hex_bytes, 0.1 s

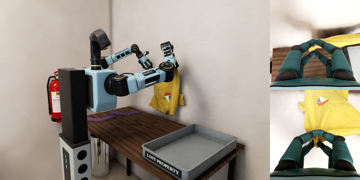R 298 111 1430, 36 76 53, -72 -13 68, 0, tips 18 2 129, 19 12 130, -19 12 131, -19 -5 131. L 129 112 1632, 59 76 27, 54 -13 -83, 0, tips 19 10 131, 19 -5 132, -19 -5 131, -19 5 131. Base. Camera 562, 0 18 98, 100 0 0

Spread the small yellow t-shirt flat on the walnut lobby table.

8A67FA83F805810802FF88007DE81680082F8238008258258007DC8257667F48398047D47FCFFF800800800800800800800800800800800800800800800
